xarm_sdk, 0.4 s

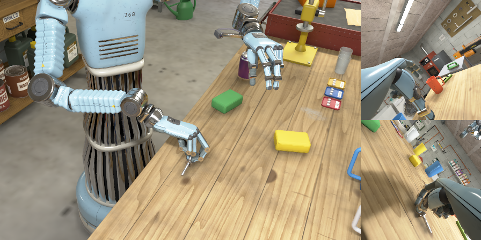R 581 62 22, 28 -5 -96, 51 86 11, 0, tips 16 84 125, 25 100 128, 6 96 125, -10 65 58, -21 63 51. L 645 225 291, 45 -13 -89, -86 23 -47, 108, tips 16 -23 127, 26 -155 127, 7 -155 127, -9 -63 72, -21 -61 62. Camera 1307 -370 806, -70 37 -61, 44 90 4
right.set_servo_cartesian([580.8, 61.9, 22.5, 173.7, 15.3, 147.7])
right.set_gripper_position(0)
right.move_thumb(16.0, 83.5, 125.0)
right.move_index(25.4, 100.0, 127.7)
right.move_middle(6.0, 95.5, 125.3)
right.move_ring(-9.6, 65.2, 57.8)
right.move_little(-21.4, 62.6, 51.0)
left.set_servo_cartesian([644.5, 224.5, 290.7, -152.3, -0.5, -105.1])
left.set_gripper_position(850)
left.move_thumb(15.9, -22.6, 126.6)
left.move_index(25.8, -155.4, 127.4)
left.move_middle(7.2, -155.3, 127.4)
left.move_ring(-9.3, -63.3, 71.7)
left.move_little(-20.6, -60.7, 62.4)

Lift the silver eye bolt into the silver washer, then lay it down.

right.set_servo_cartesian([581.4, 61.6, 20.0, 173.7, 14.0, 147.7])
right.move_thumb(18.3, 89.0, 123.2)
right.move_index(23.6, 90.9, 124.7)
right.move_middle(6.0, 94.8, 124.9)
right.move_ring(-9.8, 65.4, 57.7)
right.move_little(-21.6, 61.9, 51.6)
left.set_servo_cartesian([644.5, 224.4, 290.8, -152.3, -0.5, -105.1])
left.move_thumb(16.0, -22.5, 125.8)
left.move_index(25.7, -155.6, 127.4)
left.move_middle(7.2, -155.5, 127.3)
left.move_ring(-9.7, -62.7, 70.9)
left.move_little(-19.9, -60.7, 62.8)
